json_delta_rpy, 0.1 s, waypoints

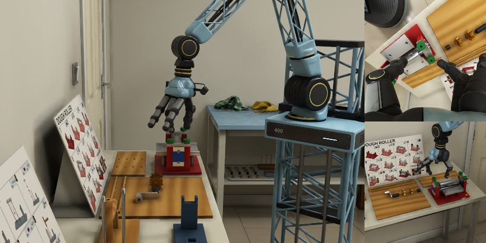R 530 -278 1039, 7 -3 -100, 99 8 7, 75, tips 0 -57 176, 30 125 157, 0 41 178, -30 125 157. Base. Camera 1805 712 1404, -78 -59 -21, -61 79 2

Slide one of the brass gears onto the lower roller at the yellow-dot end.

{"arm": {"position": {"x": 42.2, "y": 14.2, "z": -0.7}, "rotation": {"roll": 3.1, "pitch": 1.0, "yaw": -11.9}, "grip": 0.40, "thumb": {"thumb_x": 0.0, "thumb_y": 12.3, "thumb_z": 0.0}, "index": {"index_x": 0.0, "index_y": -0.7, "index_z": 0.5}, "middle": {"middle_x": 0.0, "middle_y": -3.3, "middle_z": 0.1}, "ring": {"ring_x": 0.0, "ring_y": -0.9, "ring_z": 0.4}}, "base": {"forward": -0.8, "left": -0.2, "turn_left": 0.0}}
